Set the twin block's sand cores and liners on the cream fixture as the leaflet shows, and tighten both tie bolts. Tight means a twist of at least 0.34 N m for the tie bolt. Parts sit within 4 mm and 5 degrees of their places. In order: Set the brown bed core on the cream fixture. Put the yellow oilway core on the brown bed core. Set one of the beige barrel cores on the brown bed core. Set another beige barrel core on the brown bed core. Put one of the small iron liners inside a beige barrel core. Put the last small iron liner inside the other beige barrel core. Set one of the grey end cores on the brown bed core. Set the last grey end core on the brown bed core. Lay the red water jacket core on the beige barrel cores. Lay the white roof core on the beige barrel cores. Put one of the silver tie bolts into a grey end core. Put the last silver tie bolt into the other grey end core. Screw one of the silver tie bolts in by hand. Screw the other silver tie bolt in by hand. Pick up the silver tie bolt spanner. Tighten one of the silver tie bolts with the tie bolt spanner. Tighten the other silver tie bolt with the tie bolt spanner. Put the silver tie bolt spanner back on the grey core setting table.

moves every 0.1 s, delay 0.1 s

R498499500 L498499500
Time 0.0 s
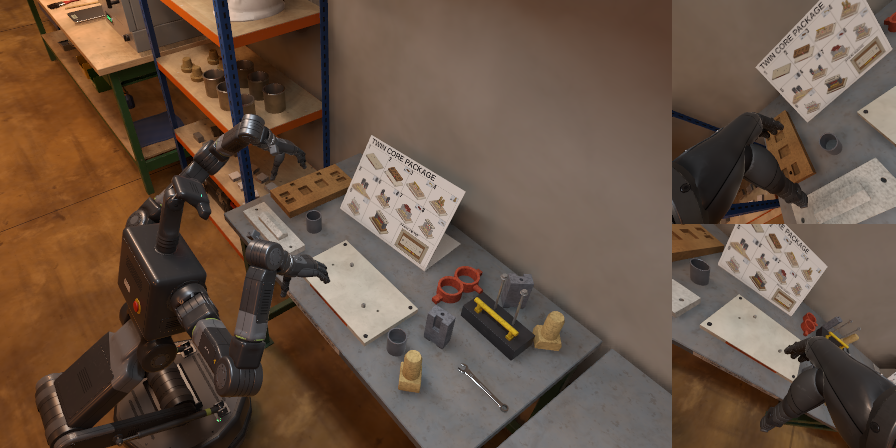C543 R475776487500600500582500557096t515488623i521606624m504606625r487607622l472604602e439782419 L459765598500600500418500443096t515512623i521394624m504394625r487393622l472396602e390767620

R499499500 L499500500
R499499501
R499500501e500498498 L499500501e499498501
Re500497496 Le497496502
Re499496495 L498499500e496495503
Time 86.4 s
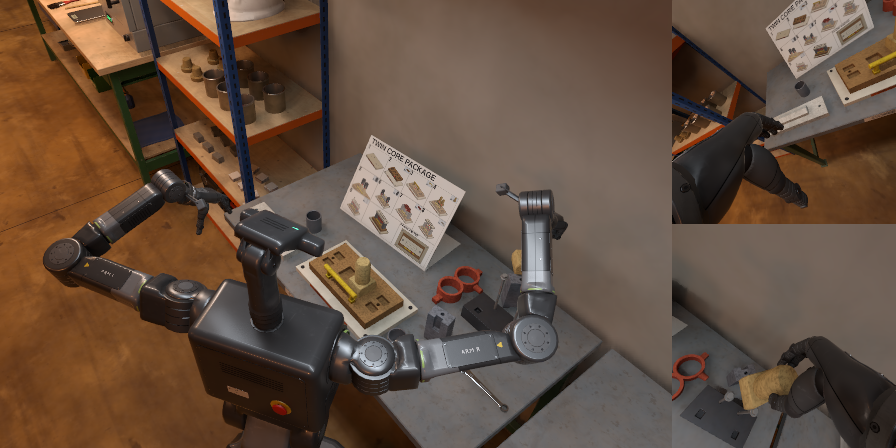C543 R626742497500600500575500566040t515518625i524573625m506573625r490543556l478541551e599728410 L407766540500600500439500421096t515512623i521394624m504394625r487393622l472396602e337733467

R451495527500494500500e495494521 Le500500500
R450494525500494500500e494496522
R449493524500494500500e493495523
R448495523500493500500e491495526
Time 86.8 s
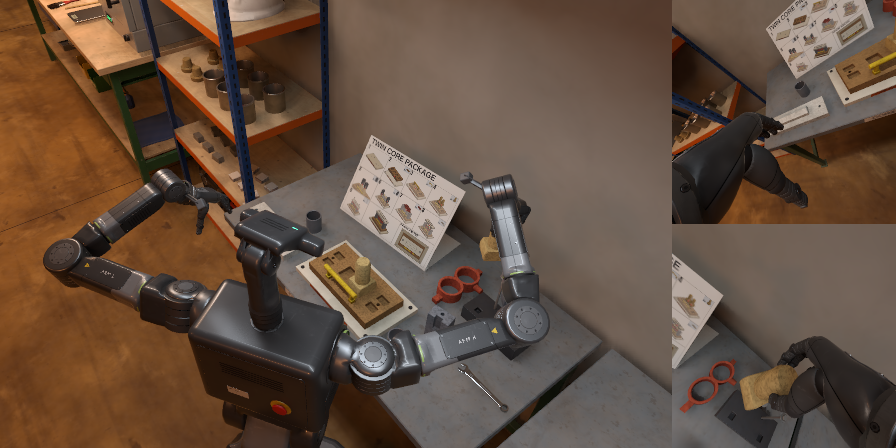C543 R606740508500600500569500572040t515518625i524573625m506573625r490543556l478541551e596727419 L406766540500600500439500421096t515512623i521394624m504394625r487393622l472396602e337733467

R448494522500493501500e490495526
R448495521500493501500e488495528
R447494521500493500500e487494527
R447496519500493500500t500523495m500487496e485496529
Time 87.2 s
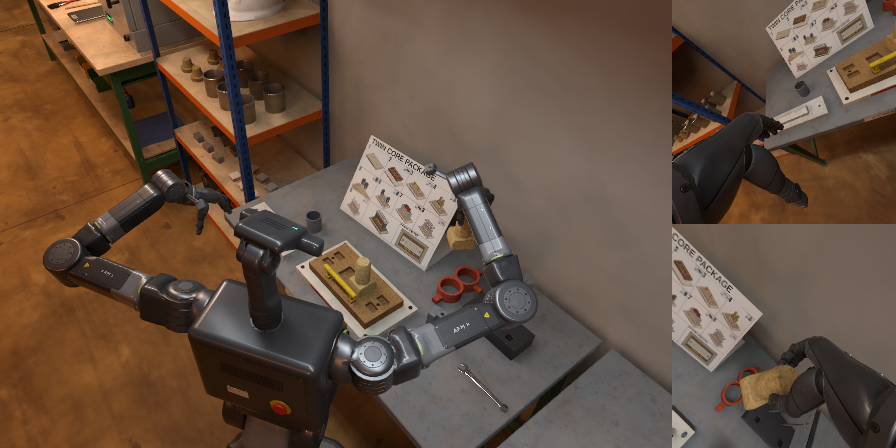C543 R584739518500600500562500579040t515518625i524573625m506573625r490543556l478541551e592725430 L406766540500600500439500421096t515512623i521394624m504394625r487393622l472396602e337733467

R447496518501494500500e484496528
R448498517500495500500e482495528
R447499517500495500500e480494528
R447499516500495501500e478495528
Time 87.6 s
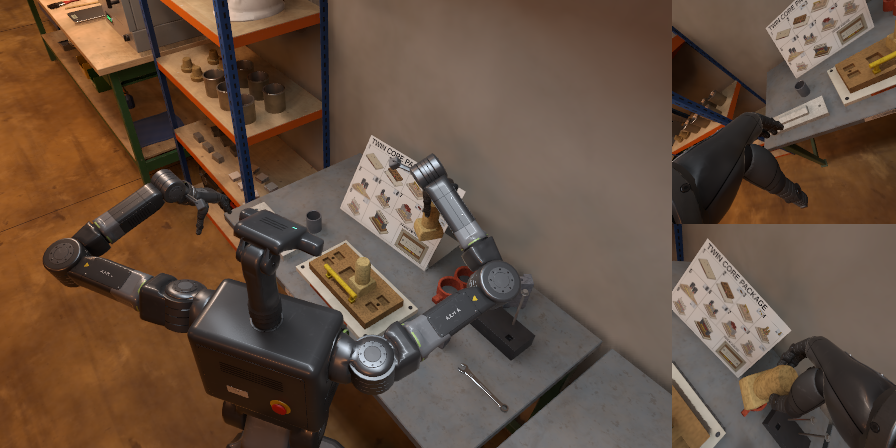C543 R562739526500600500554500584040t514518625i524572625m506573626r490543556l478541551e585723443 L406766540500600500439500421096t515512623i521394624m504394625r487393622l472396602e337733467

R446501515500494501500e477497527
R446502514501494500500e475497527
R446504512501494500500e474499526
R447506510500494500500e473498524
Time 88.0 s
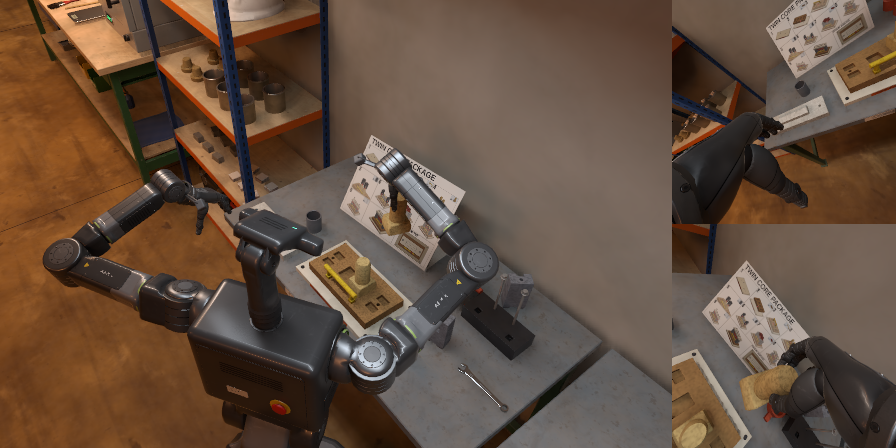C543 R539740533500600500547500588040t514518625i524572625m506573626r490543556l478541551e575721454 L406766540500600500439500421096t515512623i521394624m504394625r487393622l472396602e337733467

R448508506500492500500
R450511502500490500500
R457518495501488501500
R469526489501487501500
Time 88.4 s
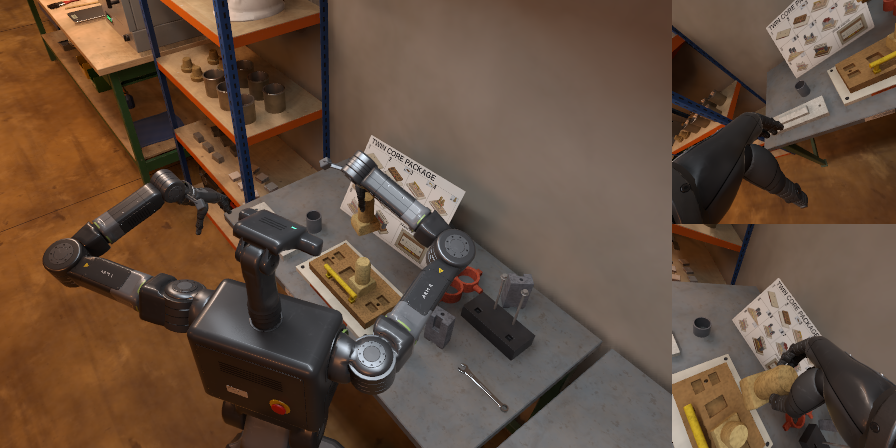C543 R517745537500600500537500593040t514518625i524572625m506573626r490543556l478541551e565722464 L406766540500600500439500421096t515512623i521394624m504394625r487393622l472396602e337733467

R481536487500487501500
R490545488500490500500
R496551490500493500500t502523495e510528494
R498553492500495500500e508527494
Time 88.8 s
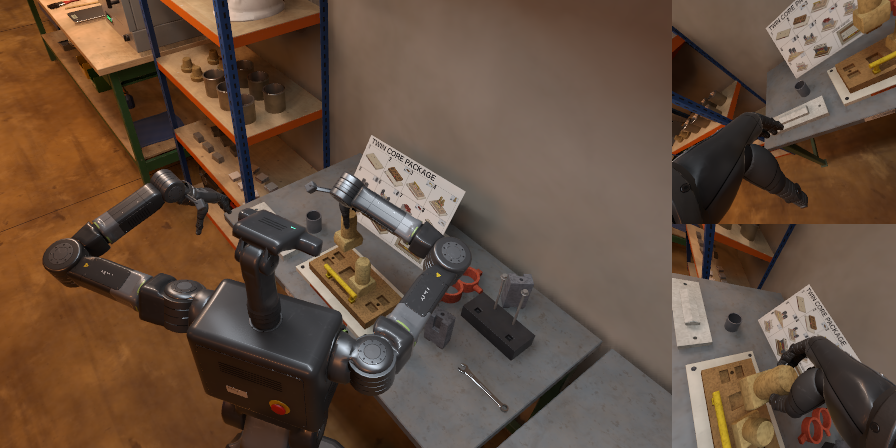C543 R507760533500600500521500598040t514518625i524572625m506573626r490543556l478541551e566731464 L406766540500600500439500421096t515512623i521394624m504394625r487393622l472396602e337733467

R499547495e505525495
R500537497500499501500e502521497
R500522498500499501500e501512498
R501509498
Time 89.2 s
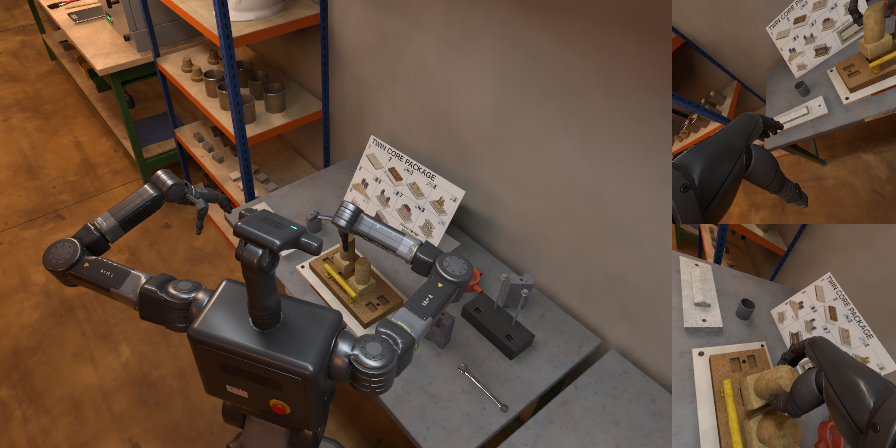C543 R506781531499600500516500599040t514518625i524572625m506573626r490543556l478541551e568742462 L406766540500600500439500421096t515512623i521394624m504394625r487393622l472396602e337733467

R501499498
hold
hold
hold
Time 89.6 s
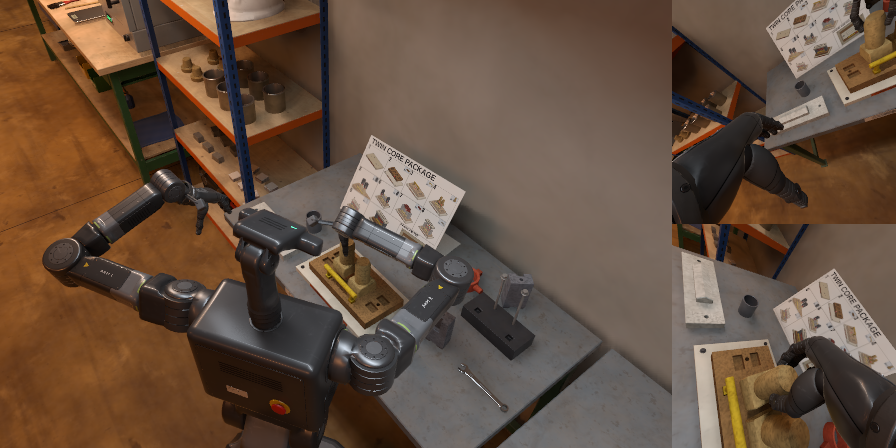C543 R506784531499600500515500599040t514518625i524572625m506573626r490543556l478541551e569743461 L406766540500600500439500421096t515512623i521394624m504394625r487393622l472396602e337733467

hold
R502496498
hold
hold
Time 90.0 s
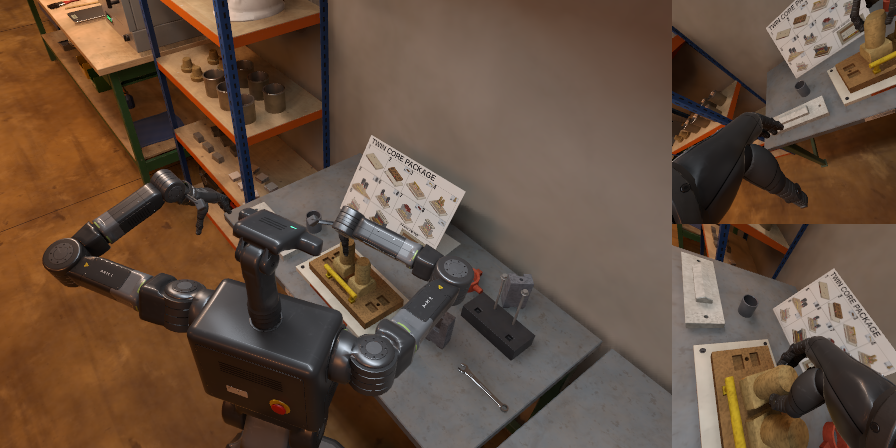C543 R506783531499600500515500599040t514518625i524572625m506573626r490543556l478541551e569743461 L406766540500600500439500421096t515512623i521394624m504394625r487393622l472396602e337733467

Rt503523495
hold
hold
R501499498500501498500
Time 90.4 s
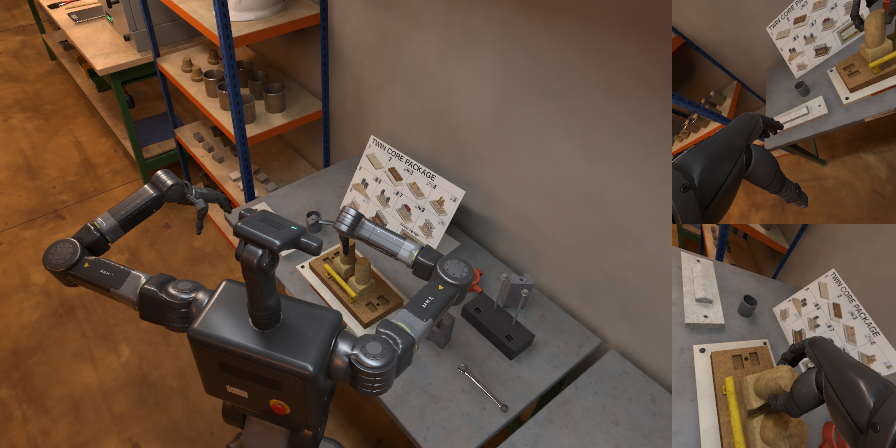C543 R507783531499600500515500599040t515518625i524572625m506572626r490543556l478541551e569743461 L406766540500600500439500421096t515512623i521394624m504394625r487393622l472396602e337733467

R502500498501502498500
hold
R501498498
R500497498500500499500
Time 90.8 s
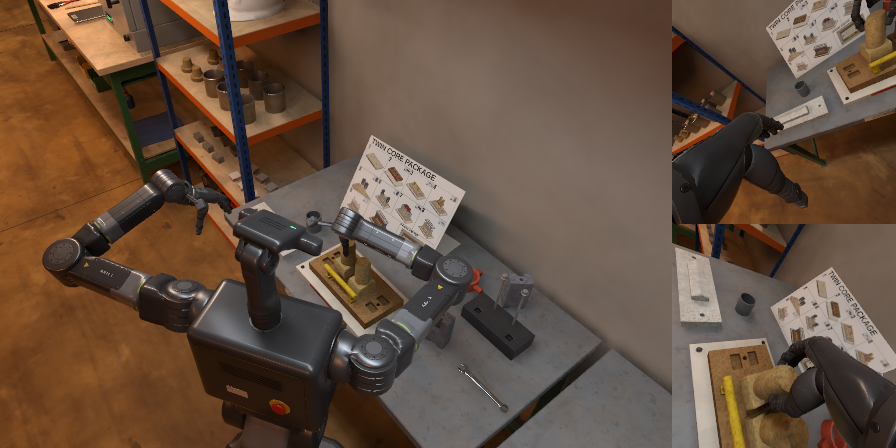C543 R507784531501600501517499599040t516518625i524572625m506572626r490543556l478541551e569743461 L406766540500600500439500421096t515512623i521394624m504394625r487393622l472396602e337733467

hold
R500497499500500500500
R501499499
R501501498
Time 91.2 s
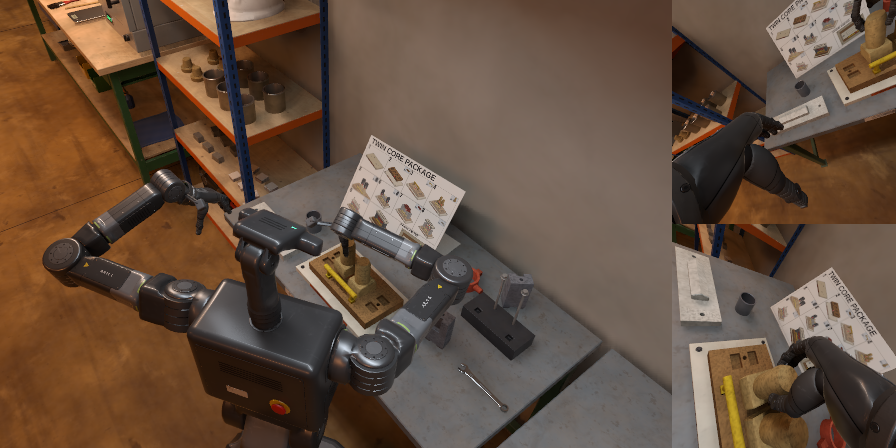C543 R507784531502600500517499599040t516518625i524572625m506572626r490543556l478541551e569743462 L406766540500600500439500421096t515512623i521394624m504394625r487393622l472396602e337733467

R501503498
R500503499
R500503499
R500503498
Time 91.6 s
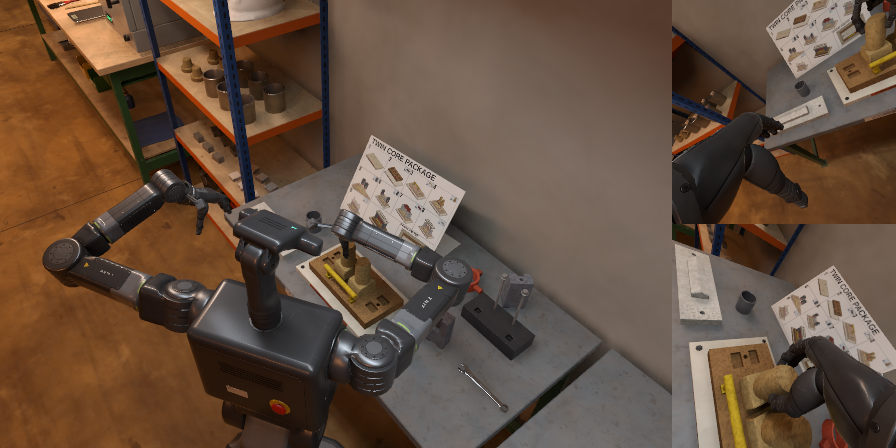C543 R507786531501600500517499599040t516518625i524572625m506572626r490543556l478541551e569744461 L406766540500600500439500421096t515512623i521394624m504394625r487393622l472396602e337733467

R501503498
R501503499
R501503499
R500503499t500523495m500487495
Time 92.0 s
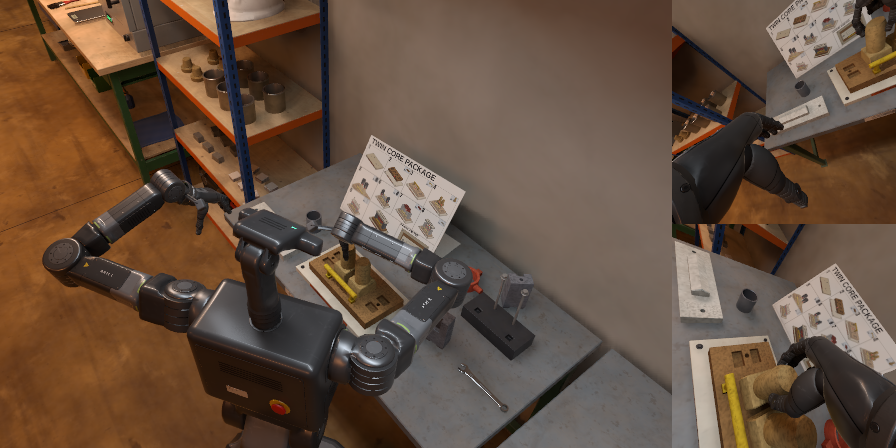C543 R507788531501600500517499599040t516518625i524572625m506572626r490543556l478541551e569746461 L406766540500600500439500421096t515512623i521394624m504394625r487393622l472396602e337733467

R500501498
R500500498
hold
hold
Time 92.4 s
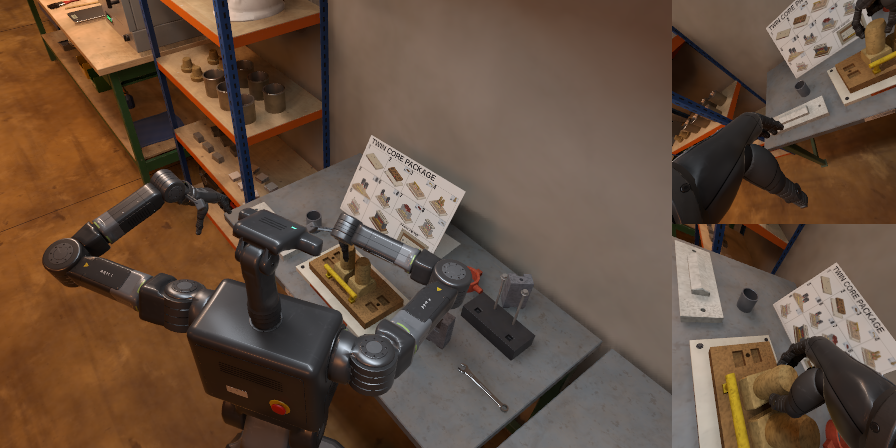C543 R507789531501600501517499599040t515518625i524572625m507573625r490543556l478541551e568746461 L406766540500600500439500421096t515512623i521394624m504394625r487393622l472396602e337733467

hold
Li501500500r500508501l500501501
Li502500500m501500500r500538496l502520507
Lm502500500r502563471l505552499
Li502500500r502555450l507563472
Lr502529451l505543452
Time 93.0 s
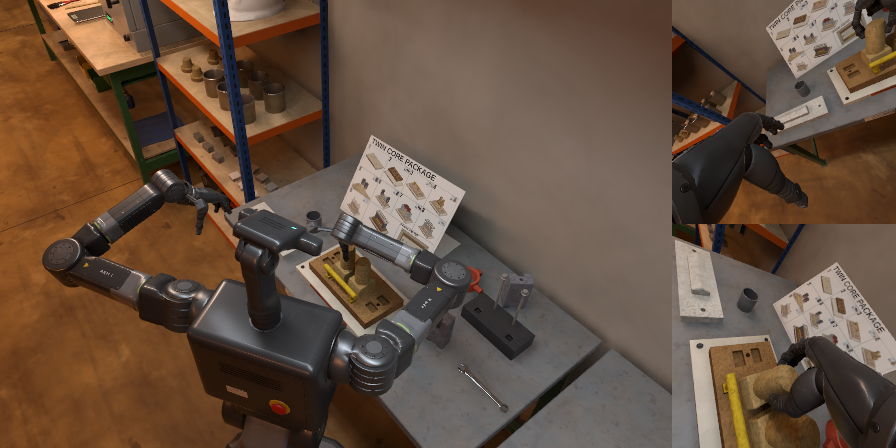C543 R507789531501600500517499599040t515518625i524572625m507573625r490543556l478541551e568746461 L406766540500600500439500421096t515512623i523395624m505394625r487432617l474418609e337733467

Lr501506472
Ll500500481
Lr501499497
R501497499 Lr500500498l501500498
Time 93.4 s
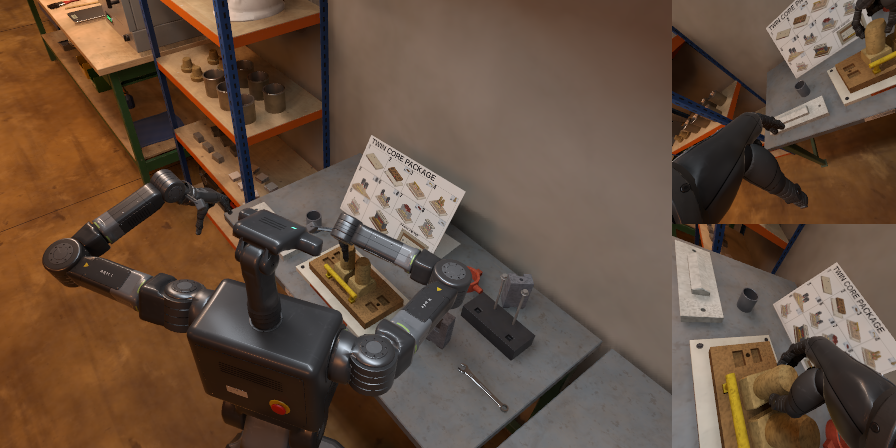C543 R507789531501600500517499599040t515518625i524572625m507573625r490543556l478541551e568746461 L406766540500600500439500421096t515512623i524395624m506394625r490460568l478461562e337733467

hold
Lr500500499
R500498499t502523495
hold
R501497498
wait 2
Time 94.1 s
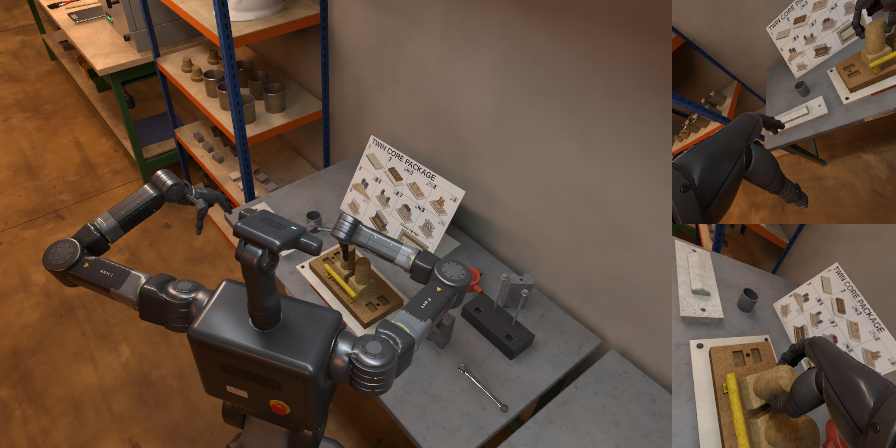C543 R507789531501600500517500599040t515518625i524572625m507573625r490543556l478541551e568746461 L406766540500600500439500421096t515512623i524395624m506394625r490460566l479461560e337733467

hold
R500499499500500500500t502518496i499492498m500489496
Rt501507499i499497500m500496499
Rt500499500i500501500m500501500
Rt500499500
Rt500498500i500502500m500502500
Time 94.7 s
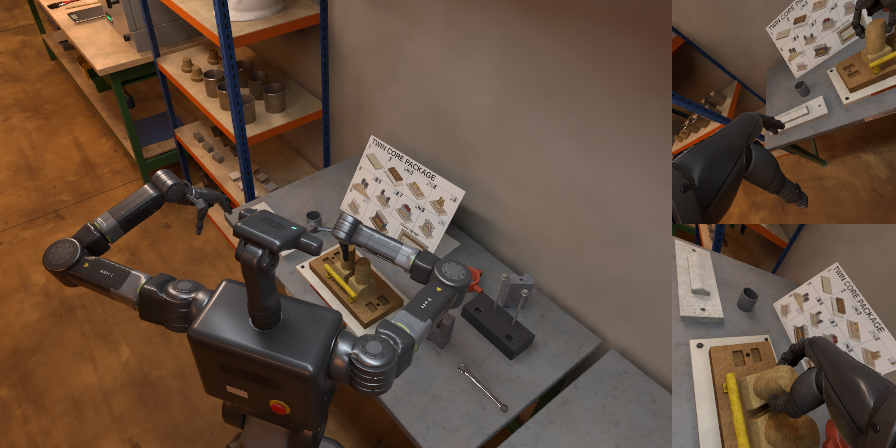C543 R507789531501600500517500599043t515516625i524574626m507574626r490543556l478541551e568746461 L406766540500600500439500421096t515512623i524395624m506394625r490460566l479461560e337733467

Rt500498500i500502500m500502500
R501499499t500495500i500506500m500505500r500500501l500500501
Rt500495500i500507500m500507500r500500503l500499503
Rt500497500r500499503
Rr500498507l501498505
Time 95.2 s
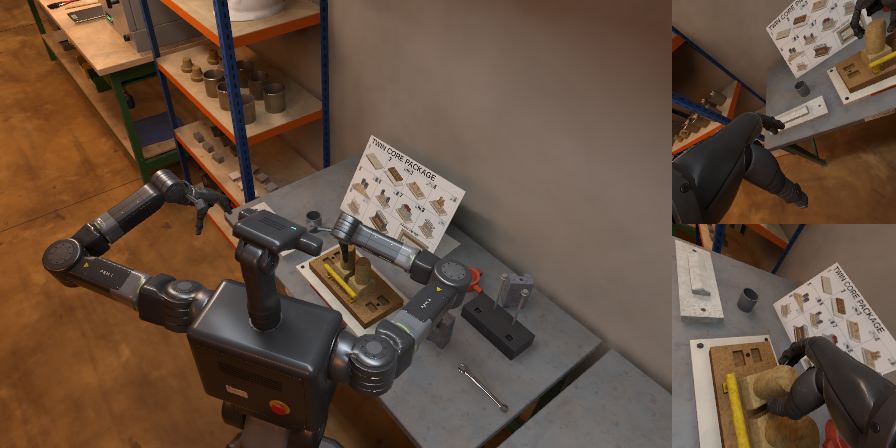C543 R507789531501600500517500599054t515511625i524580626m507581626r490542558l478541553e568746461 L406766540500600500439500421096t515512623i524395624m506394625r490460566l479461560e337733467

R501498499l500499504 Lt500498501i500505501m500502500
R501491499r500500504l500500503 L505495501t500493501i500511501m500508500
R501483499r500500502l500500503 L511491503500501500500t500489501i500514501m500512500
R501476499r500500502 L524496510500502500500t500488501i500511500m500512500
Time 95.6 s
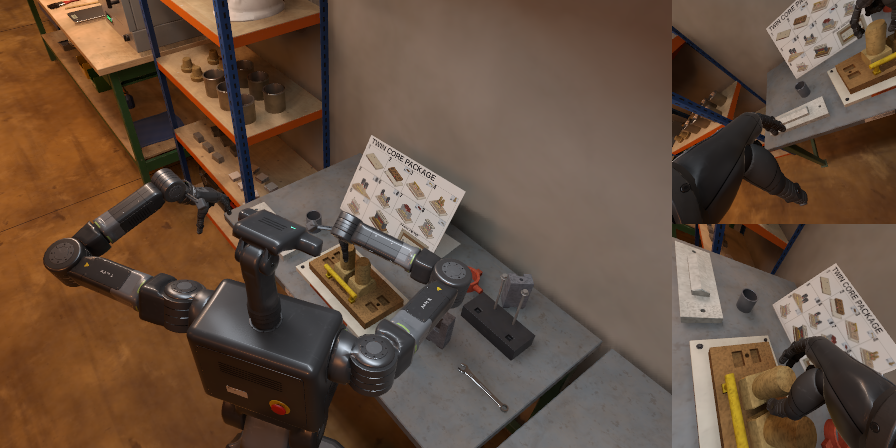C543 R507787531502600500517500599057t515511625i524582626m507582626r490541564l478540557e568746461 L407765541500600500439500421092t515508624i524403626m506399625r490460566l479461560e337734468

R501473498 L536504518500502500500i500504500m500510500
R505468496500499500500l501500501 L545507526t500495500i500502500m500505500
R510463492500498500500 L549506530t500495500i500502500
R520461484500497500500e516479487 L550504532501499500500t501476499i499513500m500510499r500500498l500500498
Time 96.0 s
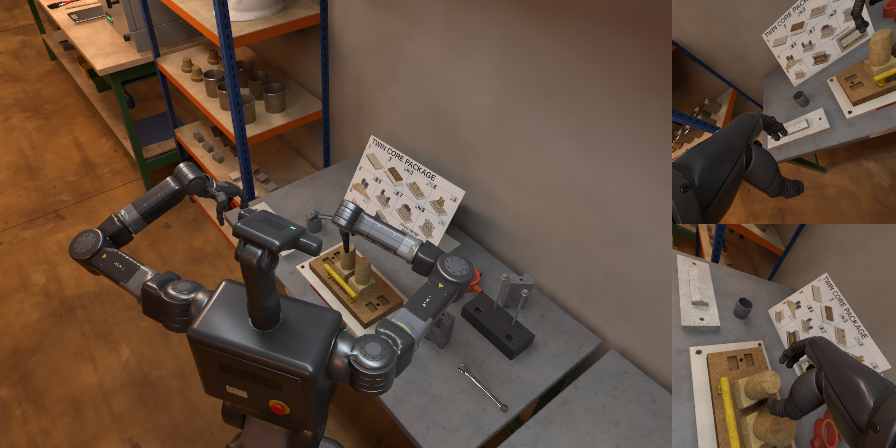C543 R508775530502600500516499599057t515511625i524582626m507582626r490541566l479539559e569741462 L422767549501600500437500422073t515498625i524410626m506410625r490460566l479461560e345740482

R529463477500497501500e524479478 L549504532t500496500i500501500m500502500r499500500l500500499
R535467471500496501500e528485471 L547506532t500503500r500500501
R538472468500496500500 L547510532m500495501r500500501l500500501
R540477467500496500500 L545514533
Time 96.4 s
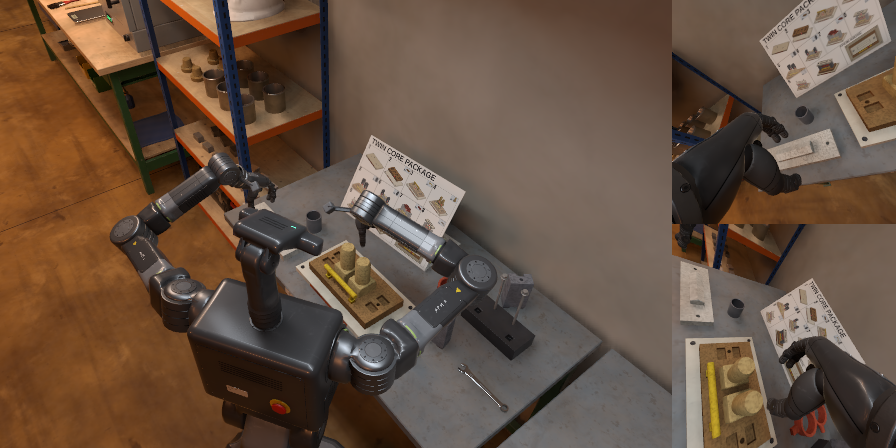C543 R520761520501600501511499599057t515511625i524582626m507582626r490541566l479539559e578733453 L442770563500600500437500422064t515491625i524413626m506413625r490460566l479461559e363746500

R540481468499497500500 L543517533
R540484467499497500500 L540521534501500500500
R541486466499497500500 L539524534501501500500
R543490465499497500500 L536529534e547506514
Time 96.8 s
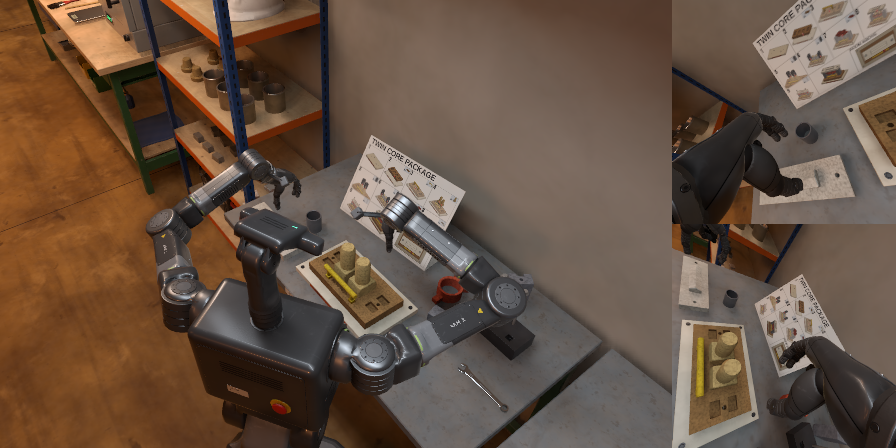C543 R537753507501600501507499600057t515511625i524582626m507582626r490541566l479539559e590732436 L460778578500600499437500422069t515495625i524412626m506411626r490460566l479461560e383749511

R542491465500497501500 L533532533501501500500e548505511
R543493465 L529537532e548507507
R542493465500499500500 L525540528502501499500
R541494466499499500500e506498447 L515539520502501500500
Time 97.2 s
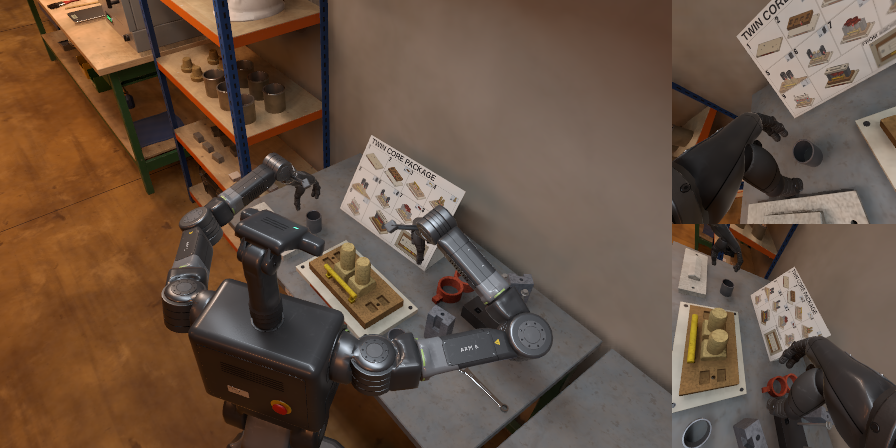C543 R555750493500600501503499600057t515511625i524582626m507582626r490541566l479539559e598733413 L474792591500600499436499423069t515495625i524412626m506411626r490460566l479461560e404751516

R541493466499499500500 L507534511
R541492466 L501521505
R540491467
R539492469
